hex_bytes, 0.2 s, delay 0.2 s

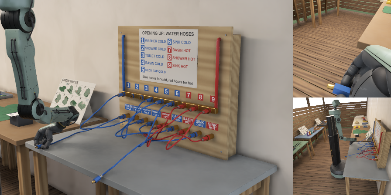R -594 684 1951, -30 87 -40, -80 0 60, 8, tips 22 35 129, 24 72 131, 8 52 89, -13 49 80. Base. Camera 683, 0 20 98, 100 1 0

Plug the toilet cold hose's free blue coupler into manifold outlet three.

800800800800800800FFF80D8637BC81E7B67C88018027EC8008017ED800800800
